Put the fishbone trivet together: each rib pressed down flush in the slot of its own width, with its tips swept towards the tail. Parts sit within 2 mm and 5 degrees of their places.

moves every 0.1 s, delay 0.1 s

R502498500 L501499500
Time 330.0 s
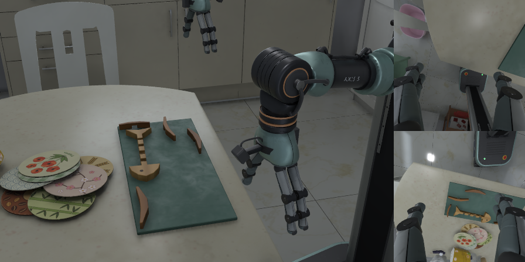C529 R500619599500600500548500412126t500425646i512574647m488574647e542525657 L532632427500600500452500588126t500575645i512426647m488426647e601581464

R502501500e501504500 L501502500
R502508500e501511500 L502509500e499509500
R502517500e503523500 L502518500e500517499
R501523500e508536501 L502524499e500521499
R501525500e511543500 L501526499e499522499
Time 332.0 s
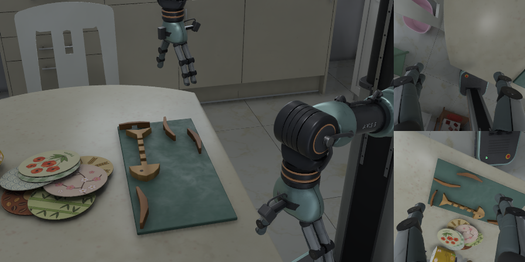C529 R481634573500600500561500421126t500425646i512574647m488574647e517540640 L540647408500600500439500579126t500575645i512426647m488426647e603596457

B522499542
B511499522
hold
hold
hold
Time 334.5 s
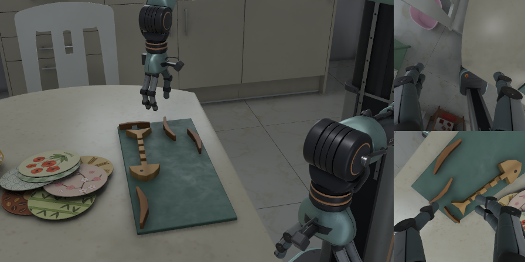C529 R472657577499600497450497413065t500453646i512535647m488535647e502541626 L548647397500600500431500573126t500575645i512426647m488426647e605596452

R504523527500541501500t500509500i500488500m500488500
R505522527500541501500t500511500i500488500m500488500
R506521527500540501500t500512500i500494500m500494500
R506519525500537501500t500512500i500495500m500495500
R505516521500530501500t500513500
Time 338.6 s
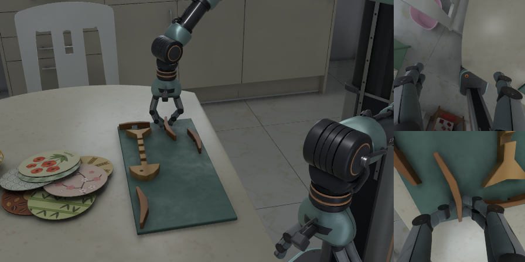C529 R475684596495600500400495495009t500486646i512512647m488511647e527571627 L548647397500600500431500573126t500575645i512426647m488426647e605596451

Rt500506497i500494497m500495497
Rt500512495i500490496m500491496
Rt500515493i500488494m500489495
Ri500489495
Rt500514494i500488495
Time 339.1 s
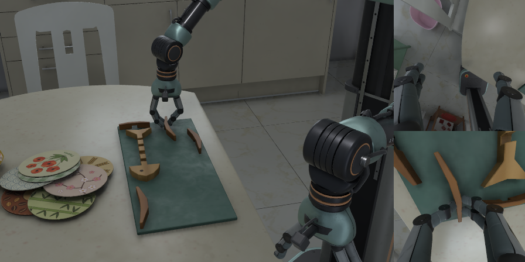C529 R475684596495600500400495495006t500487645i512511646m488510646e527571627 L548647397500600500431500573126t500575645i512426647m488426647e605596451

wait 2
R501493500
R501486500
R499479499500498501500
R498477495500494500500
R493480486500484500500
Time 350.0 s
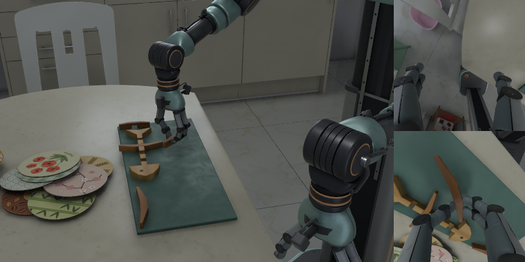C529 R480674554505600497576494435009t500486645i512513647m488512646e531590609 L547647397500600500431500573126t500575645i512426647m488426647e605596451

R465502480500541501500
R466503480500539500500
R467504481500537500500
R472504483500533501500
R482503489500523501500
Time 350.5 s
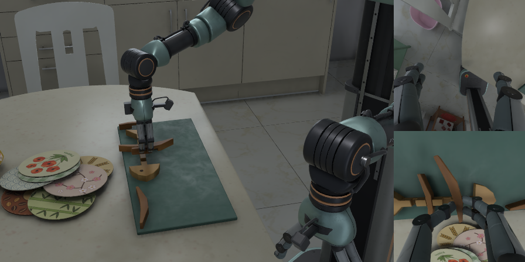C529 R462676544502600495516494401009t500486645i512513647m488512646e522595593 L548647397500600500431500573126t500575645i512426647m488426647e605596452

R490501495500512501500
R497501498500505500500
R500500500
hold
R501499500500500501500
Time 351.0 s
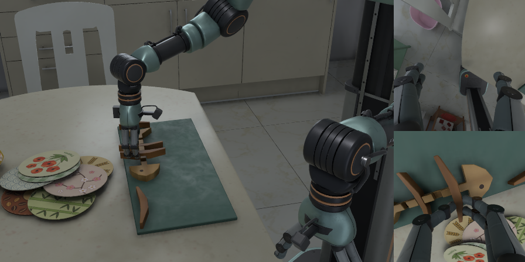C529 R456678541500600495493495400009t500486645i512513647m488512646e520596587 L548647397500600500431500573126t500575645i512426647m488426647e605596452

R501499500
hold
hold
R501501501
R501504501
R501506501
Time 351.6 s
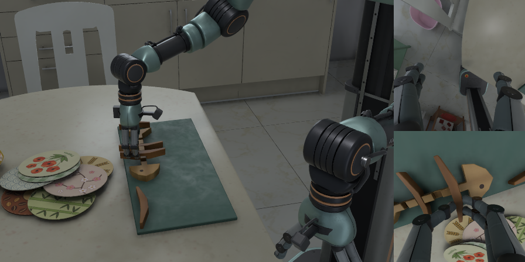C529 R456678541500600495493495400009t500486645i512513647m488512646e520596587 L548647397500600500431500573126t500575645i512426647m488426647e605596452

R501507500
R501506500
R501504500
R501503500
R501503500
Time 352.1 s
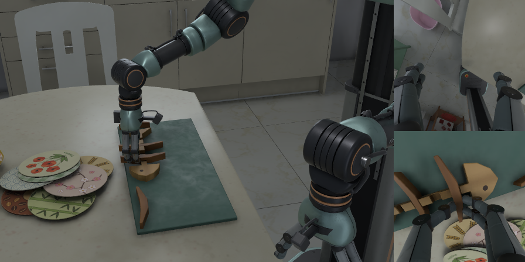C529 R456682541500600495493495400009t500486645i512513647m488512646e520597585 L548647397500600500431500573126t500575645i512426647m488426647e605596452

hold
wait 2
Rt500507497i500494498m500495498
R501500500t500501500i500499500m500499500
Rt500498500i500501500m500502500
R501498500t500497500i500503500m500503500
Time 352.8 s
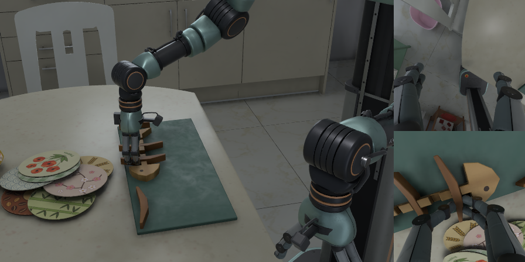C529 R456683541500600495493495400010t500486645i512513647m488512646e520597584 L548647397500600500431500573126t500575645i512426647m488426647e605596452

R501494500
R502491501500499500500m500502500
R503489503501497500500i500502500m500502500
R505489504502494500500m500502500
R509492508503489500500
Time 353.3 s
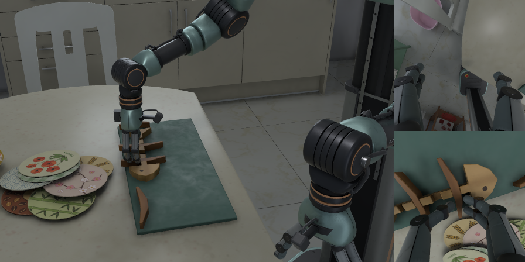C529 R457680541500600495495495400016t500483645i512516647m488515646e520597586 L548647397500600500431500573126t500575645i512426647m488426647e605596452

R512496511504485500500t500499500
R512500510504486500500
R510503508503489501500
R506506504502494501500
R503506501
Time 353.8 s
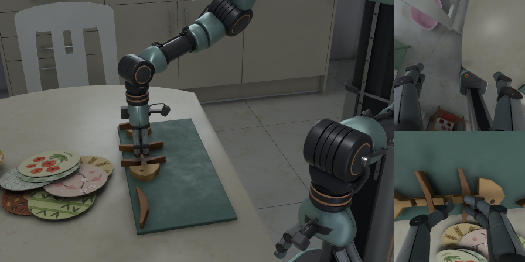C529 R461679546500600501516501401018t500482645i512517647m488517646e523597590 L548647397500600500431500573126t500575645i512426647m488426647e605596452

R501504500
R501502501
R501502501
hold
hold
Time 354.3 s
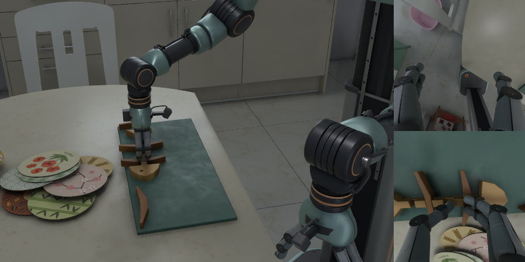C529 R462681546499600502518502402017t500482645i512516646m488516646e524597589 L548647397500600500431500573126t500575645i512426647m488426647e605596452

R501498501t500497501i500506501m500505501
R501493499500502500500i500507501m500506501
R502487490500510500500t500497500i500505500m500504500
R503483480499519500500i500501500m500501500
R504484467498530500500
R504489458498538500500i500499500
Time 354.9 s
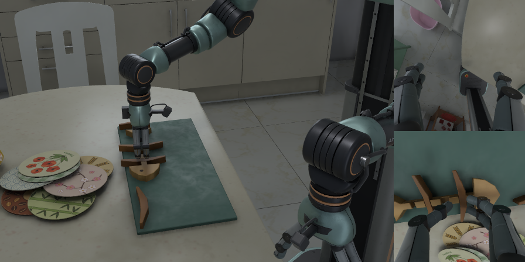C529 R462677542500600501505501400025t500479646i512522647m488521647e524598588 L547647397500600500431500573126t500575645i512426647m488426647e605596452

R504495452498543500500
R505499452498544501500
R505502452498544502500
R505503454498544502500
R505503456498541502500
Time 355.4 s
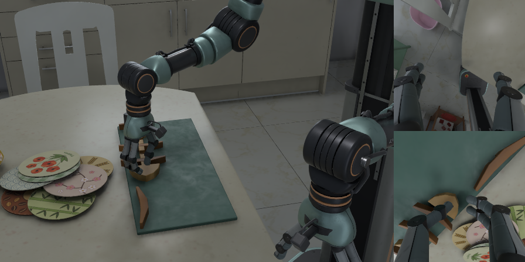C529 R464675518498600498436498423025t500478645i512521647m488521647e526602569 L547647397500600500431500573126t500575645i512426647m488426647e605596452

R505503462499536502500
R504503474499525501500
R502502485499515501500
R501501495500506500500
R501500499500502500500
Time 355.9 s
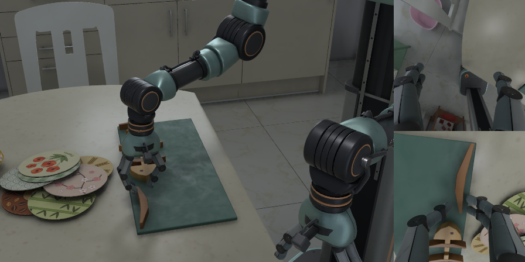C529 R465677501495600498406495467025t500478645i512521647m488521647e527602554 L548647397500600500431500573126t500575645i512426647m488426647e605596452

hold
hold
hold
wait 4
R500499502
hold
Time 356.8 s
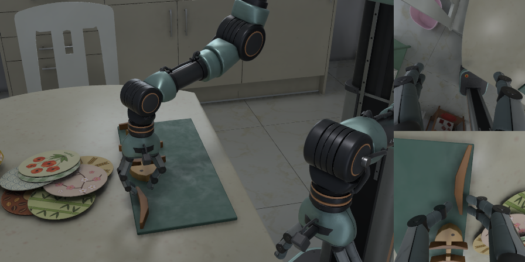C529 R466677501495600498405495468025t500478645i512521647m488521647e527602553 L548647397500600500431500573126t500575645i512426647m488426647e605596452

hold
hold
R501504500
R501509500500501500500
R500513500
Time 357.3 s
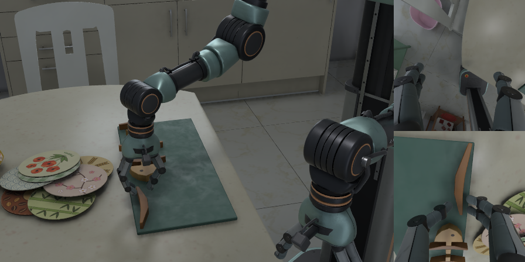C529 R465679501495600498405495469025t500478645i512521647m488521647e527602553 L548647397500600500431500573126t500575645i512426647m488426647e605596452

R500513500
R500510500
R501506501
R501502501
hold
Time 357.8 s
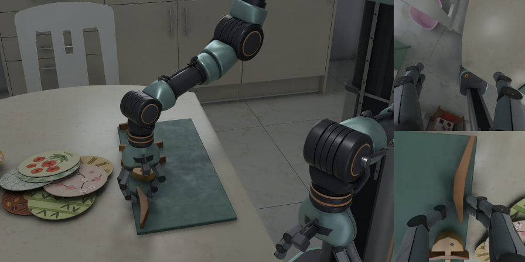C529 R465684501495600498405495469025t500478645i512521647m488521647e526601551 L548647397500600500431500573126t500575645i512426647m488426647e605596452

hold
R501499500t500505500i500495500m500495500
hold
Ri500494500m500494500
Rt500505500i500494500m500494500
Rt500505500i500494500m500494500
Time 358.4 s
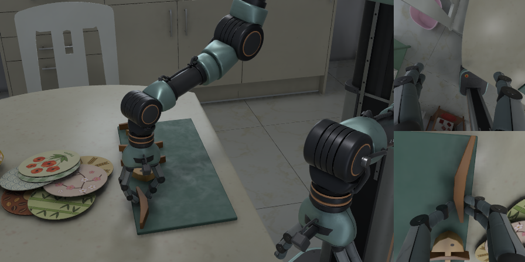C529 R465684501495600498405495469016t500483645i512516647m488516647e526601551 L548647397500600500431500573126t500575645i512426647m488426647e605596452

Rt500500501i500499500m500494500
Rt500503498i500497498m500497498
Rt500509496i500492497m500493497
Rt500516493i500488495m500491495
Rt500516493m500490495
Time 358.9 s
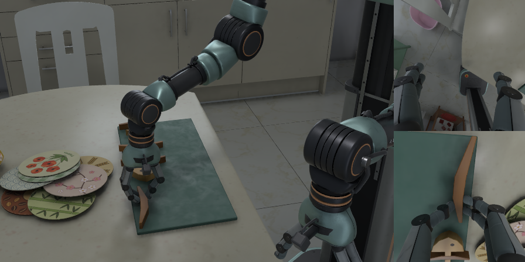C529 R465684501495600498405495469012t500484645i512514647m488512647e526601551 L548647397500600500431500573126t500575645i512426647m488426647e605596452

Ri500488495
Rm500489496
hold
hold
R501493501
R501487501
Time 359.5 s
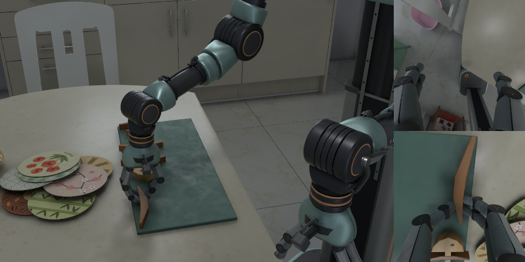C529 R465684501495600498405495469010t500485645i512513647m488512646e526601551 L548647397500600500431500573126t500575645i512426647m488426647e605596452

R501480504500502500500
R501477508500506500500
R502481520500517500500
R503487534500528500500
R504494545500536500500
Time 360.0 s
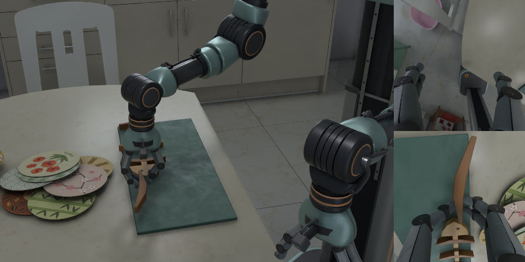C529 R466675507495600499401495485010t500485645i512513647m488512646e528602557 L548647397500600500431500573126t500575645i512426647m488426647e605596452

R504497551500542500500
R504500552500543500500
R504501553500545500500
R504503553500545500500
R504504551500544500500
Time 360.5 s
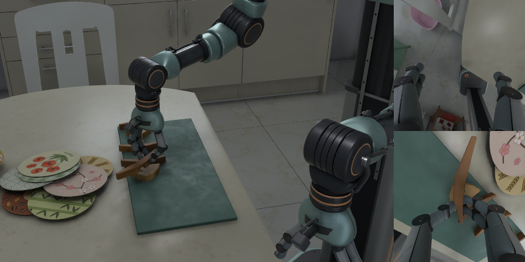C529 R467675533496600503418495556010t500485645i512513647m488512646e530602579 L548647397500600500431500573126t500575645i512426647m488426647e605596452

R504504547500540500500
R504504543500536500500
R503503530500526500500
R502503517501515500500
hold
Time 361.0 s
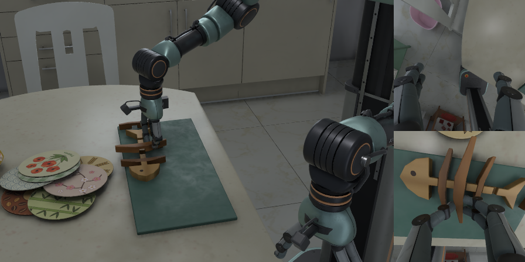C529 R469677553498600505464495593010t500485645i512513647m488512646e528595599 L548647397500600500431500573126t500575645i512426647m488426647e605596452

R501500501
R501499500
hold
hold
hold
hold
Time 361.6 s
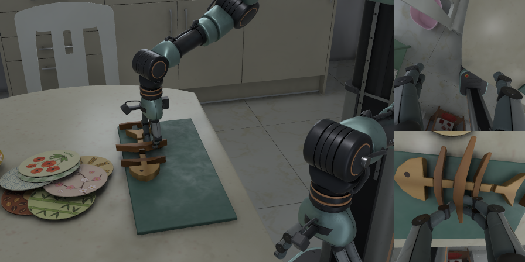C529 R469678554499600506466494594010t500485645i512513647m488512646e528595599 L548647397500600500431500573126t500575645i512426647m488426647e605596452

hold
hold
R501499499
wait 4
R501499500499501501500
hold
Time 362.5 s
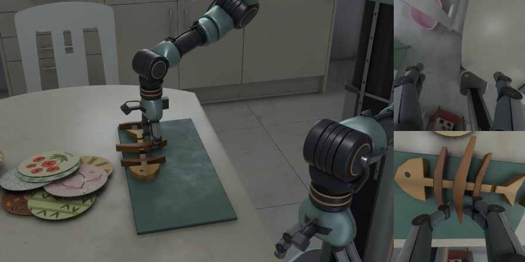C529 R469678554499600506466494594010t500485645i512513647m488512646e528595599 L548647397500600500431500573126t500575645i512426647m488426647e605596452

R501498500500500500500
R501498500
hold
hold
R501502500
R501504500
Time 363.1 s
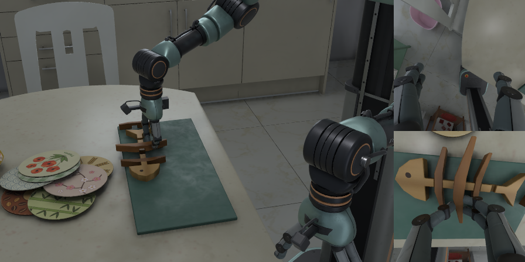C529 R469678554498600506466494594010t500485645i512513647m488512646e528595599 L548647397500600500431500573126t500575645i512426647m488426647e605596452

R501506500500499501500
R501507500
R501506500
R501505500
R501505500
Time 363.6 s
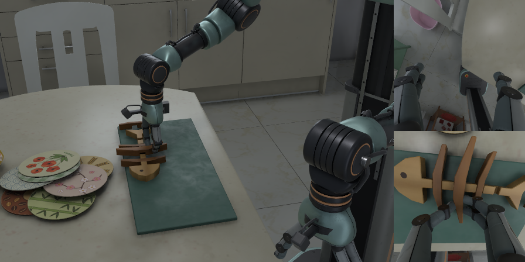C529 R469681554498600506465494594010t500485645i512513647m488512646e529596597 L548647397500600500431500573126t500575645i512426647m488426647e605596452

R501504500
hold
hold
hold
R501500500t500508497i500494498m500495498
Rt500499500i500499500m500499500
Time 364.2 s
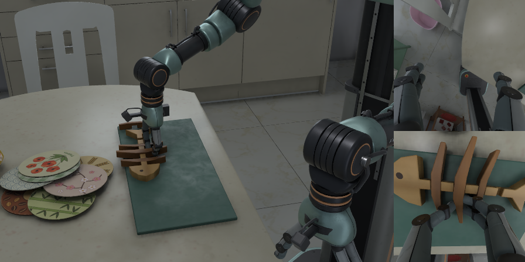C529 R469683554498600506465494594010t500485645i512513647m488512646e529596596 L548647397500600500431500573126t500575645i512426647m488426647e605596452

Rt500498500i500501500m500501500
R501498500t500497500i500503500m500503500
R501495500t500497500i500504500m500504500
R501491500500501500500t500496500i500505500m500507500
R499488498499502500500t500497500m500505500
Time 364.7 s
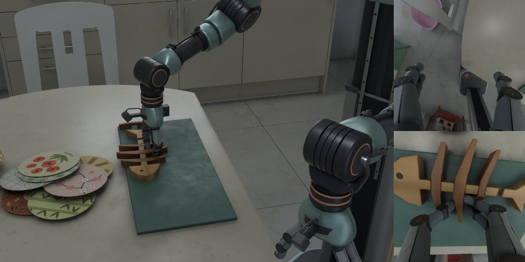C529 R469683553498600506465494594016t500482645i512516647m488515647e529596596 L548647397500600500431500573126t500575645i512426647m488426647e605596452

R495488495498504499500
R490492490497507499500
R486496485496510499500m500501500
R487500485496510499500
R489503488496508499500
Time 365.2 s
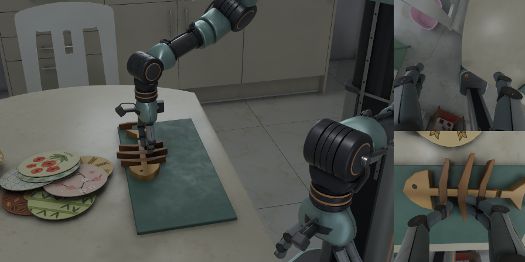C529 R465679550499600502475498597024t500479645i512520647m488520647e526596595 L548647397500600500431500573126t500575645i512426647m488426647e605596452

R495505494
R499506498499502500500
R501504500
hold
R501503500
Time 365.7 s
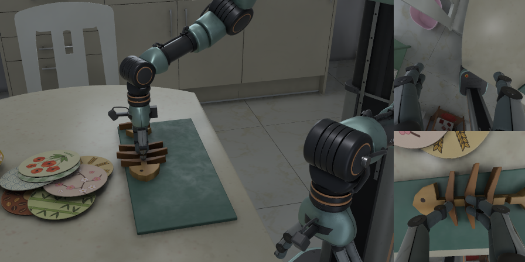C529 R462681546500600498483502598024t500479645i512520647m488520646e523596591 L548647397500600500431500573126t500575645i512426647m488426647e605596452

Ri500501500
hold
hold
R502498501t500501500i500500501
R501493503t500506498i500496499m500496499
